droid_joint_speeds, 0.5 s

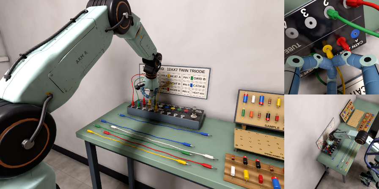R joints -13 41 74 14 40 -44, 630 195 89, 23 25 -94, 65 68 34, 0, tips 0 -6 131, 10 3 133, -6 4 133. Torso joints 231. Base. Camera -66 -344 428, 71 61 -34, 64 -76 -3

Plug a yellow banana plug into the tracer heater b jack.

[0.00, 0.06, -0.02, 0.01, -0.03, -0.01, 0.92, 0.000, 0.000, 0.000, 0.000, 0.000, 0.000, 0.000, 0.000, 0.000, 0.000, 0.000, 0.000, 0.000]
